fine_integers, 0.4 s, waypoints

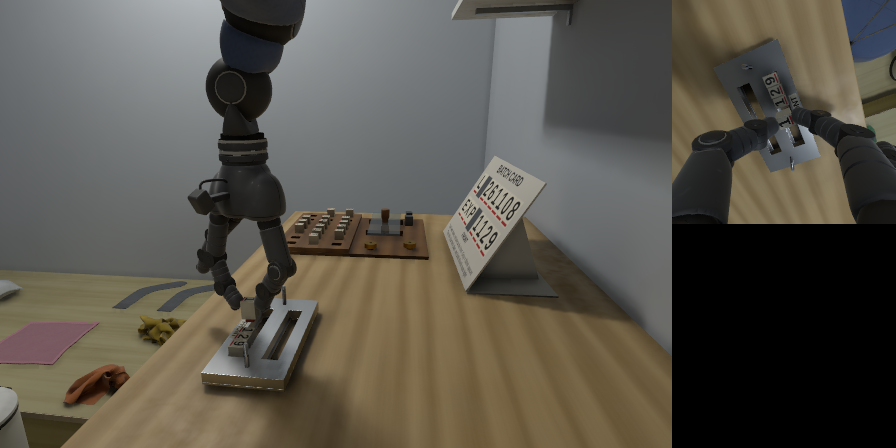R 201 -635 876, -1 0 -100, 40 92 0, 63, tips 0 -17 176, 15 17 178, -15 118 160. Base. Camera -298 -849 1122, 94 19 -27, 19 -98 -1
20054,-63495,87638,-6349,-30702,-42,6275,0,-1737,17609,1517,1750,17791,-1517,11826,16032,0,0,0

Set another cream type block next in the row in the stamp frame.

20235,-63523,87600,-6351,-30708,-43,4817,0,-1251,17469,1517,1004,17533,-1517,11852,16014,3,2,4
